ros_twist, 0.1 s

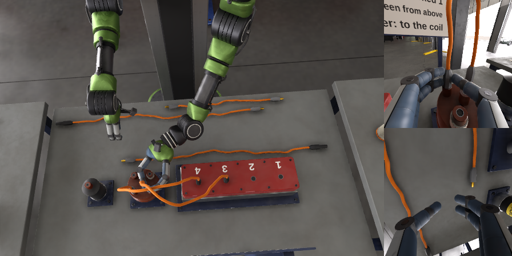R 341 -247 73, 26 -8 -96, 97 1 26, 25, tips 0 -22 146, 12 21 146, -12 21 147. L 569 -117 143, 94 -34 -9, -34 -94 -5, 10, tips 0 14 143, 12 -14 145, -12 -14 145. Base. Camera 780 28 1040, -41 0 -91, 6 100 -3

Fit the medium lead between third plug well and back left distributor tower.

right_twist: {linear: {x: 0.000, y: 0.000, z: 0.000}, angular: {x: 0.00, y: 0.00, z: 0.00}}
right_gripper: {position: 0.025}
right_thumb: {thumb_x: 0.000, thumb_y: 0.000, thumb_z: 0.000}
right_index: {index_x: 0.000, index_y: 0.000, index_z: 0.000}
right_middle: {middle_x: 0.000, middle_y: 0.000, middle_z: 0.000}
left_twist: {linear: {x: -0.007, y: -0.004, z: 0.007}, angular: {x: 0.00, y: 0.00, z: 0.00}}
left_gripper: {position: 0.012}
left_thumb: {thumb_x: 0.000, thumb_y: 0.264, thumb_z: 0.138}
left_index: {index_x: 0.000, index_y: -0.221, index_z: 0.093}
left_middle: {middle_x: 0.000, middle_y: -0.209, middle_z: 0.090}
cmd_vel: {linear: {x: 0.000, y: 0.000}, angular: {z: 0.00}}
